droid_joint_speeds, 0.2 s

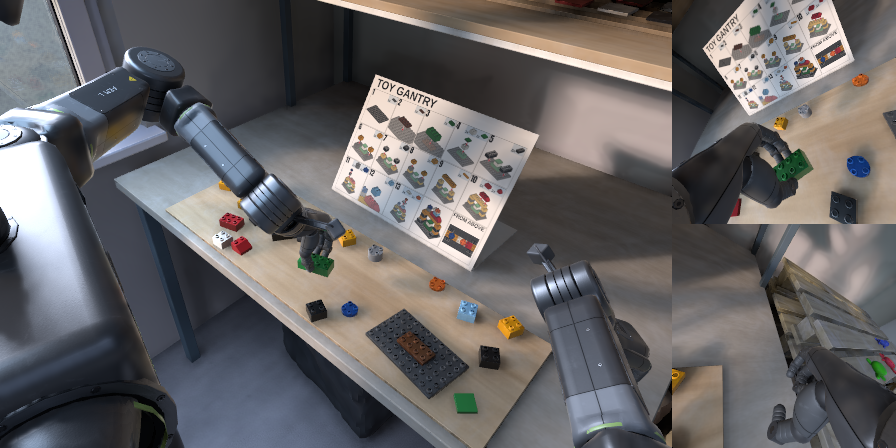R joints 72 32 -83 76 39 -73 79, 619 -214 90, 1 0 -100, 89 -45 1, 26, tips 16 18 106, 16 75 107, 6 44 74, -10 40 66, -22 39 60. L joints 86 50 -113 125 36 -85 116, 409 227 82, 0 0 -100, -87 -49 0, 26, tips 15 -25 124, 24 -66 125, 6 -66 125, -10 -42 56, -22 -42 51. Torso joints 352. Base. Camera 73 -343 705, 43 64 -63, 83 -56 0

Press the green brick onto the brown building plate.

[0.01, 0.01, 0.00, 0.02, 0.01, -0.02, 0.00, 0.73, 0.000, 0.000, 0.000, 0.000, 0.000, 0.000, 0.000, 0.000, 0.000, 0.000, 0.000, 0.000, 0.000, 0.000, 0.000, 0.03, -0.60, 0.05, -0.24, 0.07, 0.11, -0.13, 0.88, 0.000, 0.000, 0.000, 0.000, 0.000, 0.000, 0.000, 0.000, 0.000, 0.000, 0.000, 0.000, 0.000, 0.000, 0.000, -0.008, 0.000, 0.000, 0.00]
